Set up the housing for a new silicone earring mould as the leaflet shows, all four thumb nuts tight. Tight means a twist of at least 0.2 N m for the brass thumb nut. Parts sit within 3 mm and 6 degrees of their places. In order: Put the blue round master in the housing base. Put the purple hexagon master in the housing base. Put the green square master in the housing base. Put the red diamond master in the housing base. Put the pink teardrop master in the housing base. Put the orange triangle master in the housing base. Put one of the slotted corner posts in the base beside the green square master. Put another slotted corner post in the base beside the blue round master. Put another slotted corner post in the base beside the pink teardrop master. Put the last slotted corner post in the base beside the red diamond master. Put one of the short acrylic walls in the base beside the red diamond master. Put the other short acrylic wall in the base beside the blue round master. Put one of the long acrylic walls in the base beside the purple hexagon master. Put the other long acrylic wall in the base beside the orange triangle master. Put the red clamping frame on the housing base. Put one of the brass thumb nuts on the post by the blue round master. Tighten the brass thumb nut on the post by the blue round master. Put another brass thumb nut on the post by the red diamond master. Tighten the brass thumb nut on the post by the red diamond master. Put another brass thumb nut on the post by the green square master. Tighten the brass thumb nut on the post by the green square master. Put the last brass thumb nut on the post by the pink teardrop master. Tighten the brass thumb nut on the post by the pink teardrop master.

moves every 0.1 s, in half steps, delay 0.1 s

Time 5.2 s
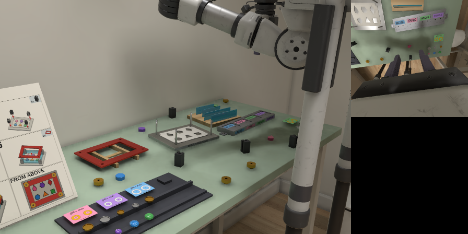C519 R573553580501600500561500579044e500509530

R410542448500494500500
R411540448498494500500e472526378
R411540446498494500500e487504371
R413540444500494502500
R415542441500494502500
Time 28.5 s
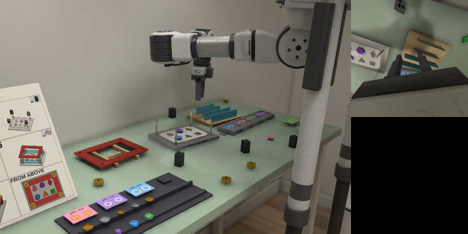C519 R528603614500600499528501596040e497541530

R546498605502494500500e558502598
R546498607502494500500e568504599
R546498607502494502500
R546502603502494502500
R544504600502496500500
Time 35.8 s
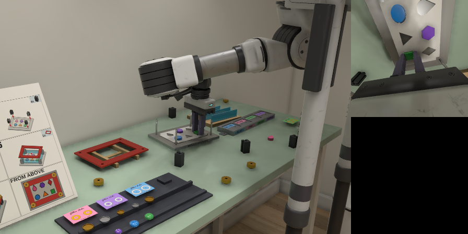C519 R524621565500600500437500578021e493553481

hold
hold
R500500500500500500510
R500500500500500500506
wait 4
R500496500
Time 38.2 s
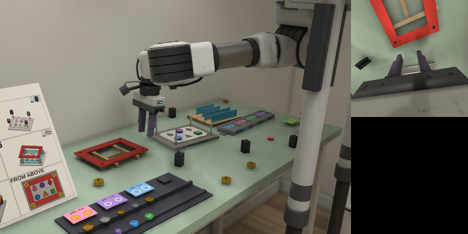C519 R478613536492599493435500576038e501539454

R398496439495500507500e507490487
R400496439495500507500
R400498439495498507500
R400496439497498506500
R400496439497498506500
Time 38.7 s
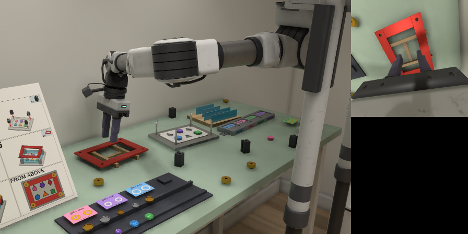C519 R449612518487599488434501575038e502536450

R400498439495498507500
R403498441495498507500
R407498444497498506500
R422502453496500504500
R450516471
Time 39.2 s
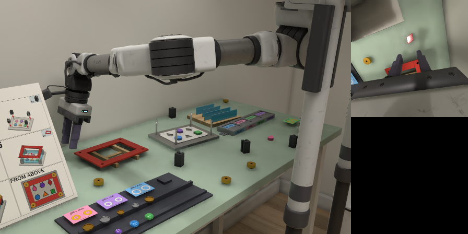C519 R426611503483597485433500574038e501535453

R477524489498500502500
R494522499
R498512500
hold
hold
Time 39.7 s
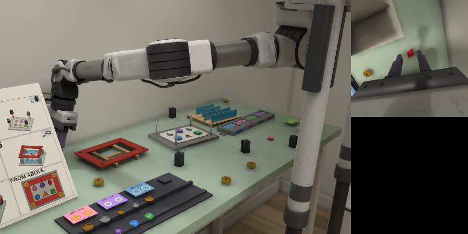C519 R419616499482597484433500574038e499538456

hold
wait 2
R502512502
R504524502
R504532502
R502530502
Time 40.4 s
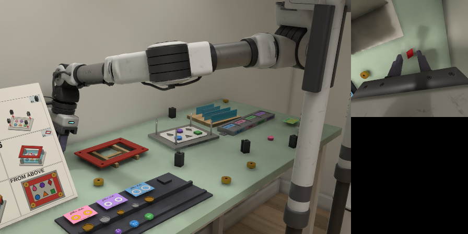C519 R419619500482597484433500574038e499539457

R500524502e500520504
R500518500
R500512500
R500504500
hold
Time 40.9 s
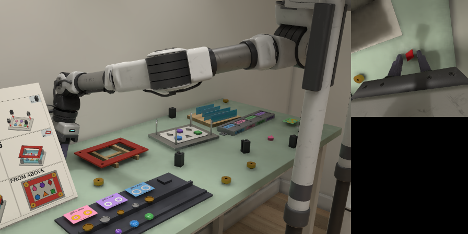C519 R419624500482597484433500574038e499543457

R500498500500500500472
R500500500
hold
hold
hold
hold
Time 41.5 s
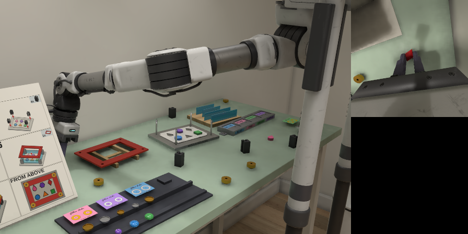C519 R419624500482597484433500574019e499543457

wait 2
R502482500
R506460503500502500500
R528442513500508500500
R555438522500514498500
R580456533502520496500
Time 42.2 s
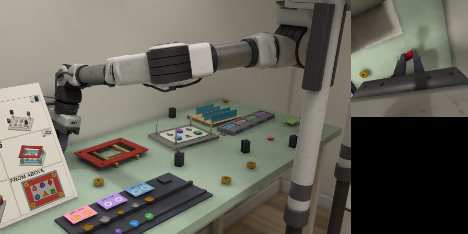C519 R422617501482597484435500576019e500539455

R595482541502524496500
R602498547502526496500
R604502547500526496500e519498472
R604502547500526496500
R602502551502526498500
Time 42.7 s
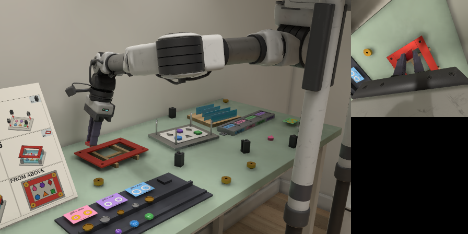C519 R449611513481598489455501589019e506533444

R601502553502528498500
R597502557502528498500
R594502564500528498500e488504517
R590502568500526498500e481506526
R589500572500526500500e476508537
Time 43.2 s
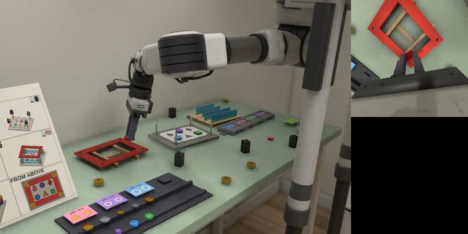C519 R472611526479598495476500597019e506533445

R585500575500528500500
R580500579502528500500
R576500582502526500500
R574500586500526500500
R572500588500528502500e468516592
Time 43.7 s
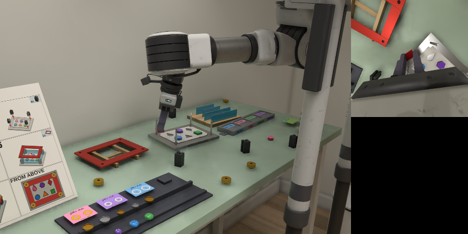C519 R494611547479598500500500600019e498534459

R571500589500528502500
R570502587500526502500
R564506581500524502500
R556514570502520502500
R535524542502512500500e498524551
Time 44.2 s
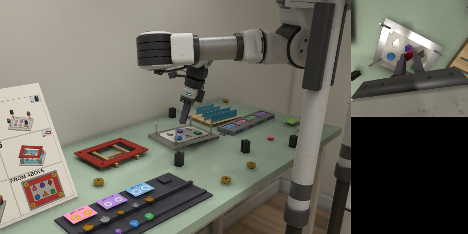C519 R512611570477597505525501597019e491537486

R512532515500506500500e500524518
R500526500
R500514500
R500506500
hold
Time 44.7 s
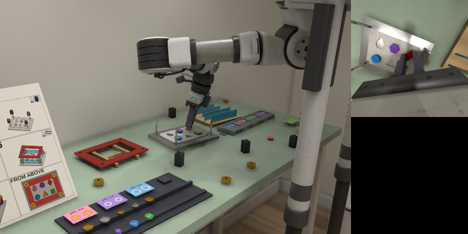C519 R516617575477597507530500595019e490541493

hold
hold
hold
R500506498500498500500
R500512498
R500512498
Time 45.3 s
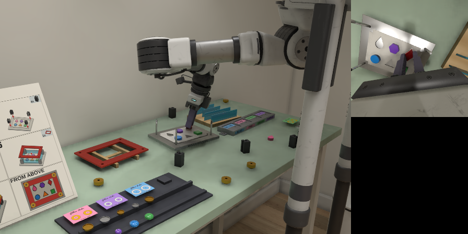C519 R516619575477597507530500596019e490542493

R500510500
R500508500
R500506500
R500504500
hold
hold
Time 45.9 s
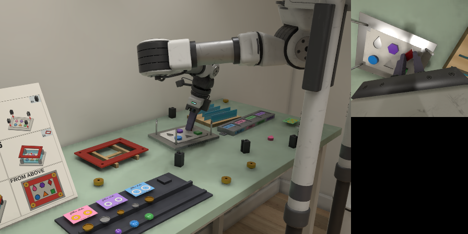C519 R516621575477597507529500596019e491543493

R500504500500500500510
R500504500500500500506
hold
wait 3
R500494500
R500482500
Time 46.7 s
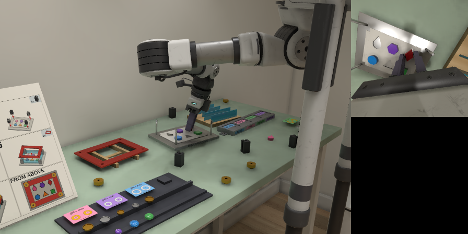C519 R517621575477597507529500596025e491543493

R504468502
R513456505
R530456515
R547462525e499494544
R566466535e502500566
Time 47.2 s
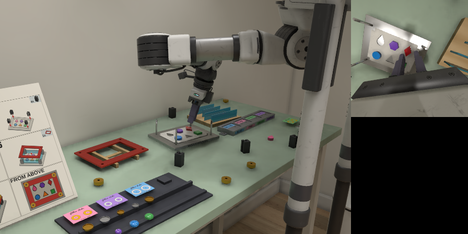C519 R519612576477597507529500596025e490539495

R585464543e508504592
R592462546
R590466544
R571472536
R549482525
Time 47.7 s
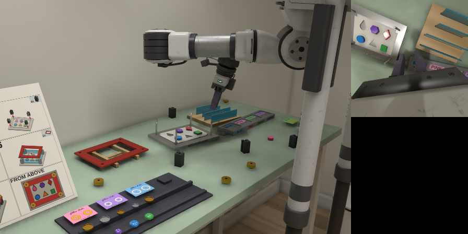C519 R543602588477597507530501596025e494538522

R526488513
hold
hold
R500502500
hold
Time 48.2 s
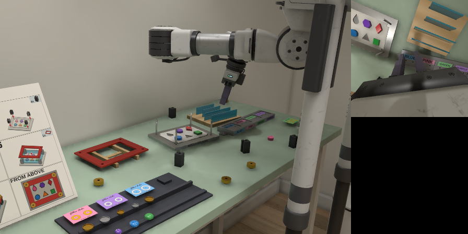C519 R547600590477597507529501596025e495537526

B499502500
B497506500
B494513500
B491520500
B488526501
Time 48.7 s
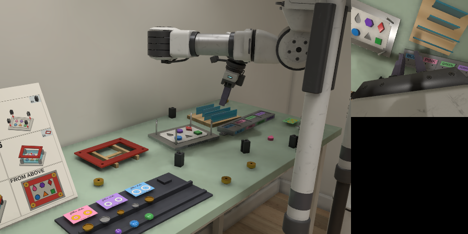C519 R546600587477597506529501596025e494537523

B486532501
B484536500
B482539500
B481540501
B481541501
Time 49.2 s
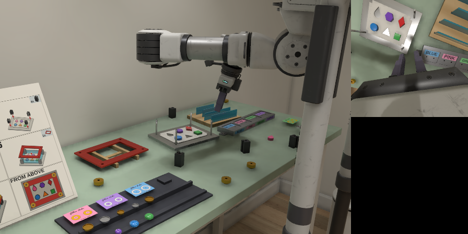C519 R540600567477597507529501596025e488537505

B482541500
B483539500
B484536501
B485532501
B488527500
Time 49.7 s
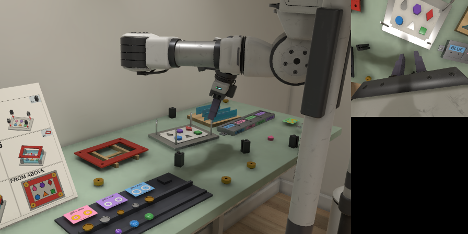C519 R533600546477597507529500596025e481537483

B491521500
B494514500
B497507500
hold
R500500502
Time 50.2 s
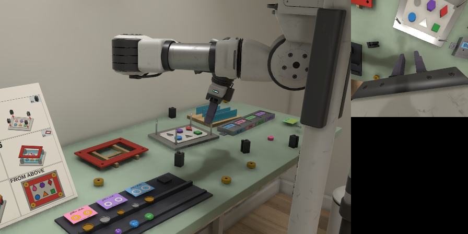C519 R530600537477597507529500596025e478538472

hold
hold
R502500502500498500514
R517504508502492498500
R538508518503484494500
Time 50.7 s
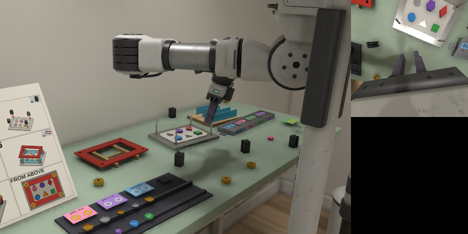C519 R531600538477597506527500596030e478538474

R566512531505472489500
R589516540505460487500
R602518547505454487500
R604518548504452485500e558544584
R604518548504452485500e563548577
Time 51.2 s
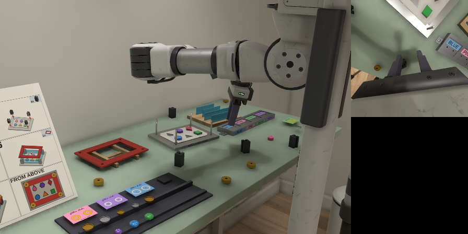C519 R554604549486599504491495600039e489547493

R604520548502452486500
R604520548502452486500
R602518547502454486500
R598516545501456488500
R587518540499460490500
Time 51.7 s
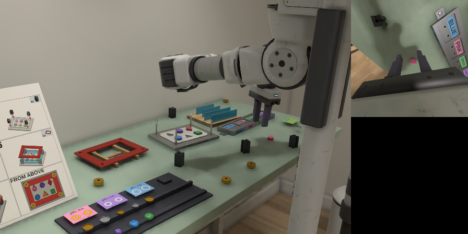C519 R581610561497600500450498587039e508556511

R559524527499472492500
R528528513502486496500e523524507
R507524505
R500514502
R500506500
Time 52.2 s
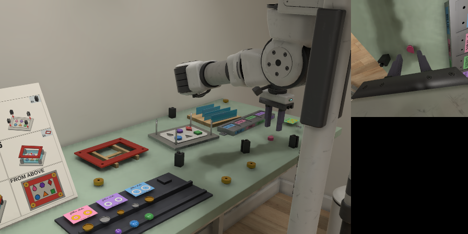C519 R589615565500600500439500579039e515560514

hold
hold
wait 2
R498512500
R496524502
R496532502
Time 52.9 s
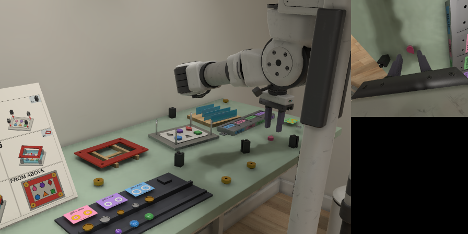C519 R589617565500600500439500579039e515561514

R498532500498502498500
R500526500
R498518500500500500500
R498510500
R500504500
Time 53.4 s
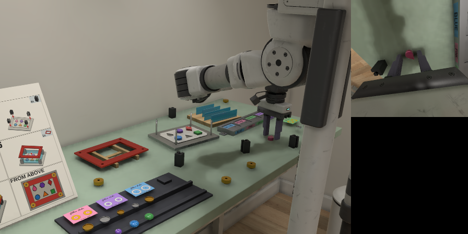C519 R588624565500600500439501580039e515564513

hold
R500500500500500500472
hold
hold
hold
hold
